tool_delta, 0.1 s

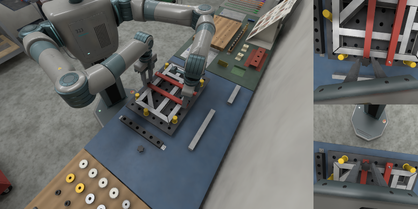R -65 655 571, 0 100 0, 60 0 80, 42. L 138 655 425, 0 100 0, 36 0 93, 42. Base. Camera 755, -2 85 53, 100 2 0

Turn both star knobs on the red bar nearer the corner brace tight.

R500500501500500431500 L499500500500500431500 B500500500
